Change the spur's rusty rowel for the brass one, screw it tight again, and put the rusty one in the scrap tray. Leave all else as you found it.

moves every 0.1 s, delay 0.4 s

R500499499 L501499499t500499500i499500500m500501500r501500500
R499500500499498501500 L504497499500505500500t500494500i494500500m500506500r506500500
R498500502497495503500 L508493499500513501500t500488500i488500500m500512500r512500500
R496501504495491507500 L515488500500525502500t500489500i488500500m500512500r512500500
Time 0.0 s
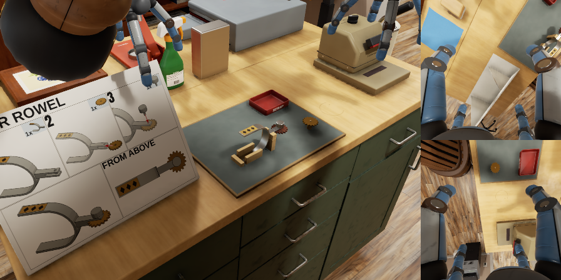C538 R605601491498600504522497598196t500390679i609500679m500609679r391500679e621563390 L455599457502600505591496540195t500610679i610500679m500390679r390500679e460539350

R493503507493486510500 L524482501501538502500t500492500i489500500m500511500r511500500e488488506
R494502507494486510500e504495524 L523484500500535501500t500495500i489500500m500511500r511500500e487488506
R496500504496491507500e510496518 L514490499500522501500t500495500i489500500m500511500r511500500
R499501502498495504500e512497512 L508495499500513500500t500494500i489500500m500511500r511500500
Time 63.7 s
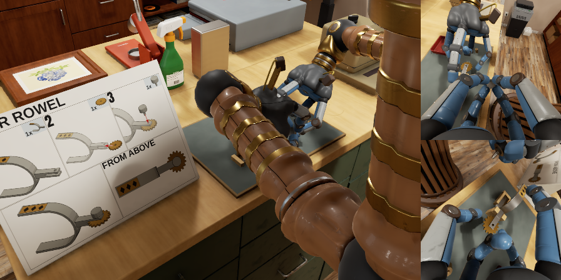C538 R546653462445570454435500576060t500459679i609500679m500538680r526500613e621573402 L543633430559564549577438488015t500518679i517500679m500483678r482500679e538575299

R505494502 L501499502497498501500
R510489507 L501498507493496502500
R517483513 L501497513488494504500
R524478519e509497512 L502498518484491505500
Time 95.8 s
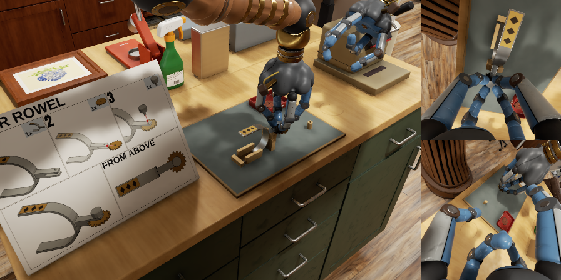C538 R591625501445570453435500576065t500458679i609500679m500542679r526500613e635561430 L545648462500600500400500500015t500517679i518499678m499483679r483501678e482536389

L499499498500548500500
L499499498500548500500e504487511
L499499498500547500500
L499499498500547500500
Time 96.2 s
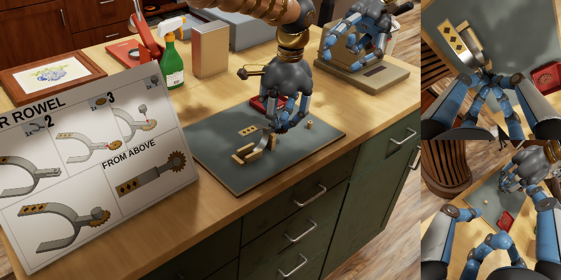C538 R591625501445570453435500576065t500458679i609500679m500542679r526500613e635561430 L545648462500600500428500569015t500517679i518499678m499483679r483501678e481530394

L499499498500548500500e504490509
L499499498500548500500
L499499499500547500500
L499499499500534500500
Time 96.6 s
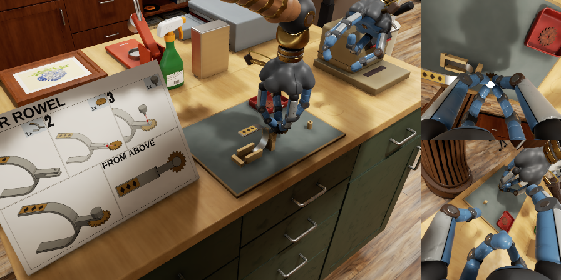C538 R591625501445570453435500576065t500458679i609500679m500542679r526500613e635560430 L545648462500600500493500600015t500517679i518500678m500483679r484501678e481524398

L499499498500515500500
Le503498502
Lt499490495i487502493m501514492r512498494
Lt499489494i486502492m501515491r512498493
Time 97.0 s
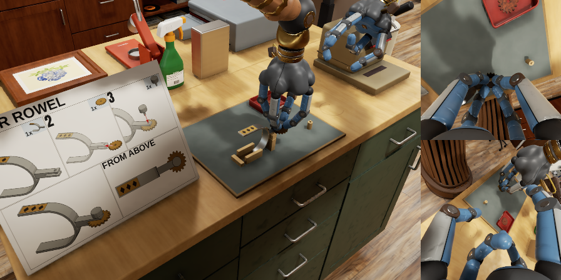C538 R591625501445570453435500576065t500458679i609500679m500542679r526500613e635561430 L545648462500600500560500580015t500517679i518500679m500483679r484501678e482520401

Lt500495497i493501496m501507496r506499497
L499499499500499500500t500501500i500500501m501500500r500501500
L499499499500495500500i501500500m500499500r499500500
L500499498500489500500t500501500i502500500m500499500r499500500
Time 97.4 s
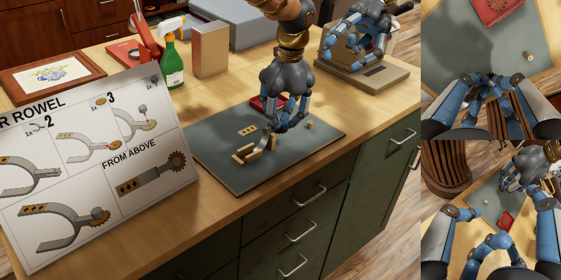C538 R591625501445570453435500576065t500458679i609500679m500542679r526500613e635560430 L545648462500600500565500576015t500517679i518500679m500483679r484501678e482519402

L500499498500477500500t500502499i502500499m500498499r498500499
L500499498500463500500t500503499i503500499m500497499r497500499e499520487
L500499498500454500500t500503500i503500500m500497500
L500500498500451500500i501500500m500497500
L499499499501451500500r498500500
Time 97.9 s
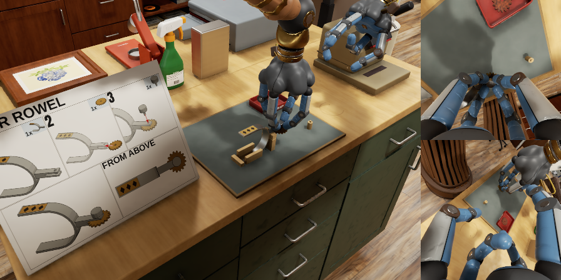C538 R591625501445570453435500576065t500458679i609500679m500542679r526500613e635561430 L545648462500600500559500581019t500520680i520500679m500481679r482501679e482519401

L500499498501451501500m500499500r498499501e504512492
L500499498500451501500
L500500499500451500500
L500500499500451500500e505513492
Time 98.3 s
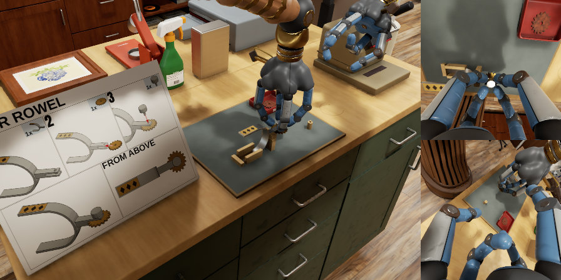C538 R591625501445570453435500576065t500458679i609500679m500542679r526500613e635561430 L545648462500600499497501600025t500523679i523500678m500478679r479501678e481527396

L500499498500451500500
L500499498501454501500
L500500498500472501500
L499499498500491500500
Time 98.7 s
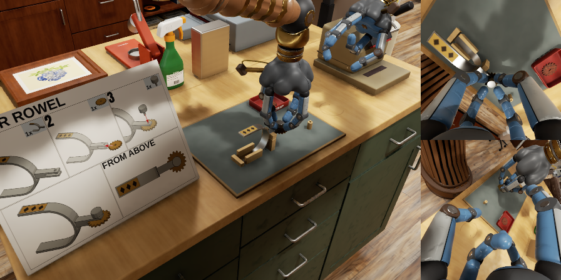C538 R591625501445570453435500576065t500458679i609500679m500542679r526500613e635560430 L545648462500600500428501570026t500523679i523500678m500477679r477500679e481533391

L499499499
hold
hold
hold
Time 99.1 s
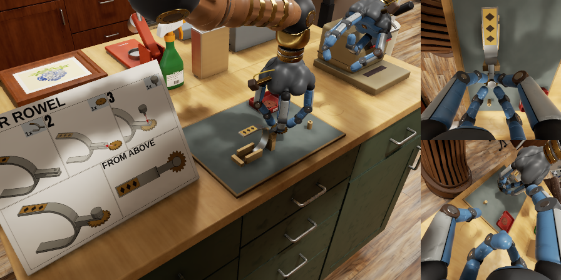C538 R591625501445570453435500576065t500458679i609500679m500542679r526500613e635561430 L545648462500600499401500515026t500523679i523500678m500477679r477500679e483538387

Lt500494500i496500501m500505500r505500500
hold
Lt500494500i495500500m500505500r505500500
L500499498500501500500t500499500i494500500m500505500
L500499498500502500500t500500499i494500499m500500499r500500499
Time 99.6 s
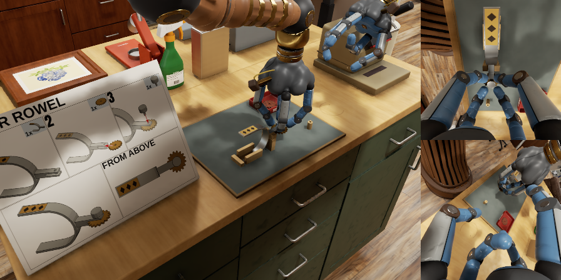C538 R591625501445570453435500576065t500458679i609500679m500542679r526500613e635561430 L545648462500600500401500514026t500523679i523500678m500477679r477500679e483539387

L500499498500503500500t500493496i494500496m500507496r508500496e502496505
L500500499500508500500t500485492i485500490m500516490r518500490e502494506
L500499499501515500500t500483491i480500487m500521488r523500487
L500498498500527500500m500521488
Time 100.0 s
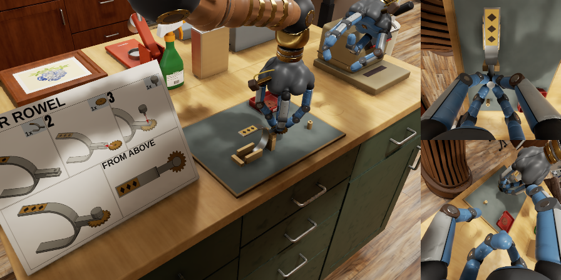C538 R591625501445570453435500576065t500458679i609500679m500542679r526500613e635561430 L545648462500600500401500514018t500518680i519500679m500481679r481500680e483538387

L500498498500538500500t500484491i479500487m500522487r522501487
L500499498500543500500t500482490i477500485m500525485r525501485e500486511
L500499498500543500500t500481489i474500483m500527483r528501483
L499498498500538500500t500480488i473500482m500528482r529500481
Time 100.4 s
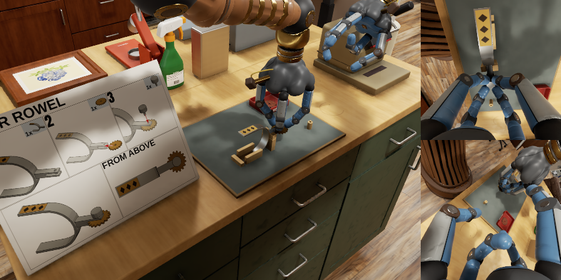C538 R591625501445570453435500576065t500458679i609500679m500542679r526500613e635561430 L545648462500600500404500528015t500516679i517500678m500482678r482499679e482537388

L499498498500533499500
L499498498500530499500i473501482e501491508
L500498498500527500500
L500498498500523500500
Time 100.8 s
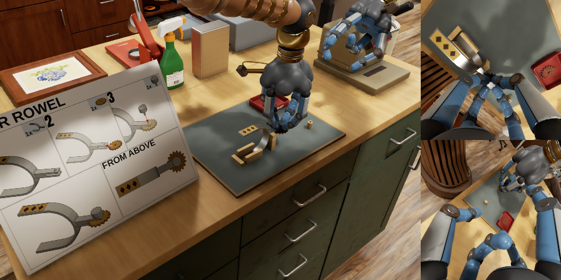C538 R591625501445570453435500576065t500458679i609500679m500542679r526500613e635560430 L545648462500600500438500579014t500516679i516500678m500483678r482500679e481532392

L500498498500520500500
L500498497500518500500i474504483m504528482r529496481
L500498497500516500500
L500498498500513500500i475506483m506527482r529494481
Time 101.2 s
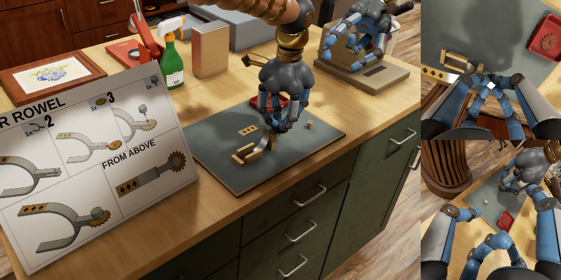C538 R591625501445570453435500576065t500458679i609500679m500542679r526500613e635560430 L545648462500600500481500598014t500516679i516499678m498483678r482501679e481528395

L500498498500511500500
L500498497500508500500
L500498497500506500500t499480488i475507484m507527483r529493481
hold
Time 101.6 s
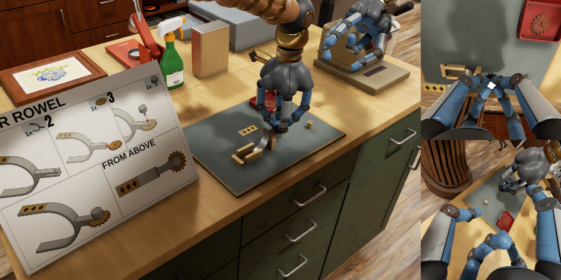C538 R591625501445570453435500576065t500458679i609500679m500542679r526500613e635560430 L545648462500600500509500600013t500516679i515497678m496483678r482503679e481526396

Lt499479487i475508483m508527482r529491480
hold
Lt499479488i475509483
L500499498500500500500t499480488i475510483m509527483r529490481
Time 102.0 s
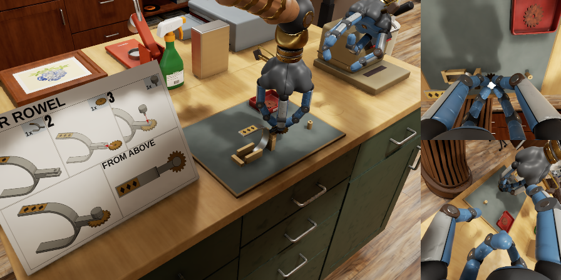C538 R591625501445570453435500576065t500458679i609500679m500542679r526500613e635561430 L545648462501600500522500598013t500516679i515498678m496483678r482503679e481526397

Lt499479488
Lt499480487m509527482
Lt499479487i475511482r529489480
L500499498500500500500t498479487m510527482
Lt498480487i475512482
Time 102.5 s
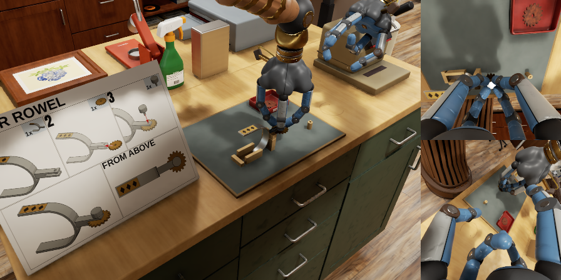C538 R591625501445570453435500576065t500458679i609500679m500542679r526500613e635561430 L545648462501600500522500598014t500516679i515498678m497483678r482502679e481526397

Lt498480487r529489480
Lt498480487r529488480
Lt498481488i475510483m508527483r529490481
Lt499490495i488504493m504513493r514496492
L500498497t500501500i500501500m500501500r501500500
L500498497500501501500i501500500m500499500r499500500
L500498498500500501500t500501500i501500500m500498500r499499500
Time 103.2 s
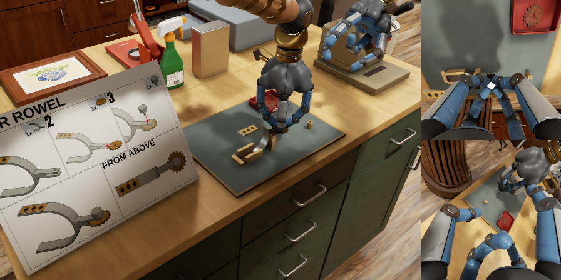C538 R591625501445570453435500576065t500458679i609500679m500542679r526500613e635560430 L545648462501600500521500598014t500516679i515498678m497483678r482502679e481526396

Lt500501499i501500499m501498499r498499499
L500499498500499500500t500502499i502500499m501497499r497499499
L499495498500500500500t500509499i510501500m502491500r491498500
L499488498500502500500t500514499i515502500m502486501r487498500
L499479498501503499500t500517500i518502501m502482501r483499501
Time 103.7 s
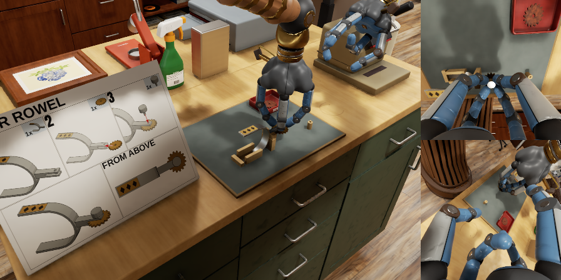C538 R591625501445570453435500576065t500458679i609500679m500542679r526500613e635560430 L545648462500600500521500598019t500519680i518498679m497481679r480503679e481526397

L500473496i513501501m501487501
L498472490505502497500r493499500
L498476482511504494500
L496481474516506492500e453491474
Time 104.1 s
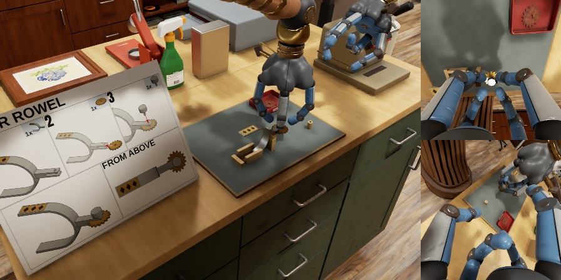C538 R591625501445570453435500576065t500458679i609500679m500542679r526500613e635560430 L545644462500600500522500598041t500531678i529499678m499470678r470501678e480525397

L496485469519508491500i501500500e451495464
L497487466520508490500e454507451
L498488467520507490500
L498488469520507491500
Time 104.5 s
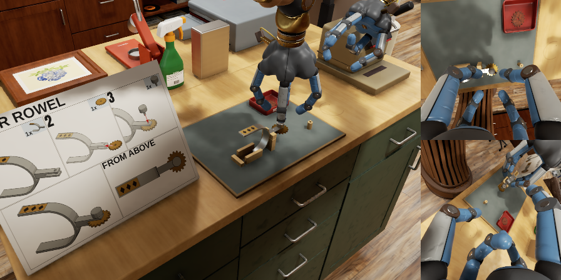C538 R591625501445570453435500576065t500458679i609500679m500542679r526500613e635560430 L544633457507599512526486595059t500540679i539500679m499461679r461500679e466521392

L498489470520506493500
L499490472519505493500
L499491475518505494500
L499493478516504495500
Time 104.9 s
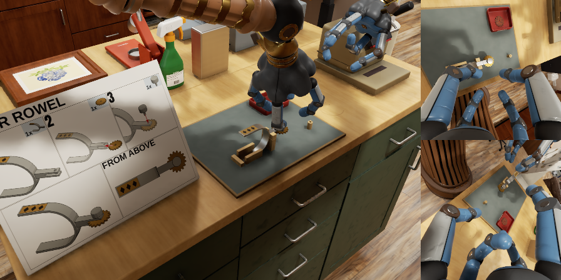C538 R590625501445570453435500576065t500458679i609500679m500542679r526500613e635560430 L543627445523589540533455583060t500540679i540500679m500460679r460500679e446522372

L499494483512503496500
L500496488508502497500
L500499494504501499500
L500500498e501504493
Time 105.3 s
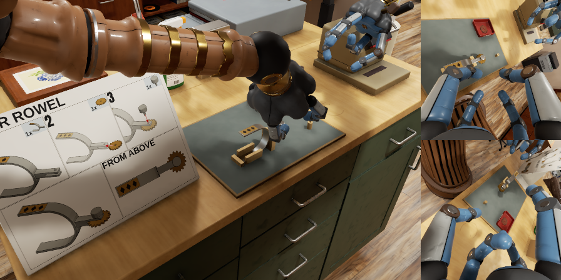C538 R591625501445570453435500576065t500458679i609500679m500542679r526500613e635560430 L543622434535572560533431564060t500540679i540500679m500460679r460500679e437532343

Le500502497
hold
hold
hold
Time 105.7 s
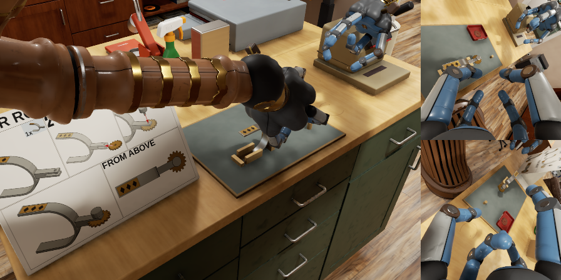C538 R591624501445570453435500576065t500458679i609500679m500542679r526500613e635560430 L543620430538565566532424556060t500540679i540500679m500460679r460500679e436537328

hold
hold
hold
hold
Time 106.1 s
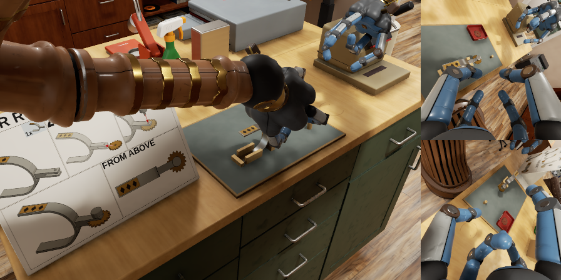C538 R591625501445570453435500576065t500458679i609500679m500542679r526500613e635560430 L543620430538565566532424556060t500540679i540500679m500460679r460500679e436538327

hold
hold
hold
hold
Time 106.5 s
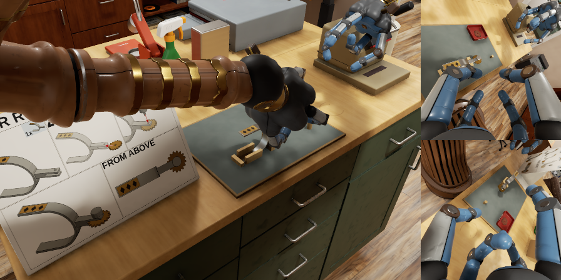C538 R591625501445570453435500576065t500458679i609500679m500542679r526500613e635560430 L543620430538565566532424556060t500540679i540500679m500460679r460500679e436538327

done
